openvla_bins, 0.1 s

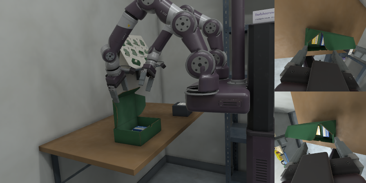R 44 -30 1283, -27 94 -21, 42 31 85, 94. L -79 13 1080, 19 79 58, 43 -60 68, 85. Base. Camera 433, -8 -98 -16

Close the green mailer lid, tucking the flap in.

123 129 130 126 121 136 255 119 129 133 116 113 125 231 128 128 128
